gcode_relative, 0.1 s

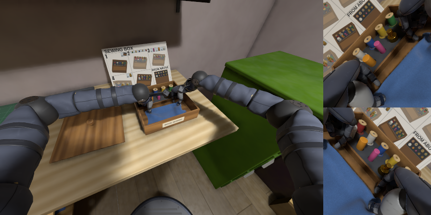R 649 -87 831, -5 3 -100, 77 64 -2, 10, tips 15 29 125, 15 65 125, 6 43 74, -10 40 66, -22 39 59. L 587 66 831, -3 -5 -100, -100 -6 3, 10, tips 15 -29 124, 15 -64 125, 7 -43 74, -10 -40 66, -21 -39 59. Base. Head 0 45. Camera 132 0 1303, 71 0 -71, 0 -100 0

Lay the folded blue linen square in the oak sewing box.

T1 G91 G1 X0.0 Y0.0 Z1.1 A0.0 B0.0 C0.0 S10.2
T2 G91 G1 X-0.4 Y0.0 Z1.1 A0.0 B0.0 C0.0 S10.2
